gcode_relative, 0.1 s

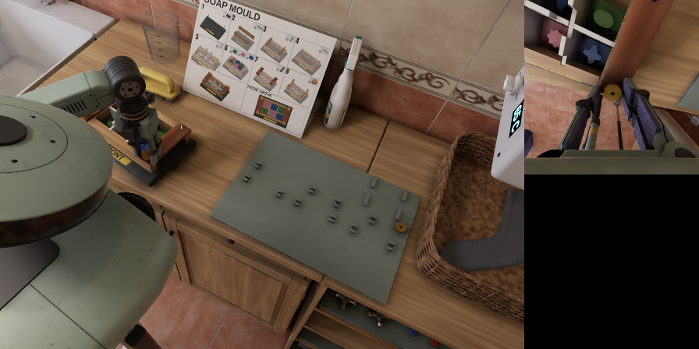R 443 173 99, 0 0 -100, 36 -93 0, 37. Base. Camera 71 -371 911, 50 27 -82, 56 -82 7

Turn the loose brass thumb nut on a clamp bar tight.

G91 G1 X0.0 Y0.0 Z0.0 A0.0 B0.0 C11.6 S37.2
